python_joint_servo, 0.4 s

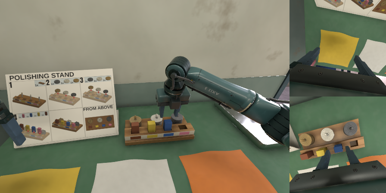R joints 78 32 -66 94 -110 102 55, 529 -148 126, 21 -1 -98, 1 -100 1, 49. L joints 126 73 -106 116 -73 102 44, 368 333 209, -1 0 -100, 1 -100 0, 110. Torso joints 316. Base. Head -6 31. Camera 119 -9 467, 85 -9 -52, -10 -99 0
right.servo_j([1.358, 0.562, -1.154, 1.640, -1.925, 1.775, 0.954])
right.gripper.move(0.049)
left.servo_j([2.193, 1.269, -1.853, 2.018, -1.266, 1.779, 0.762])
left.gripper.move(0.110)
torso.move(0.316)
base.move(0.000, 0.000, 0.000)
head.move(-0.101, 0.549)

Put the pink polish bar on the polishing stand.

right.servo_j([1.370, 0.560, -1.147, 1.637, -1.915, 1.788, 0.952])
head.move(-0.100, 0.551)
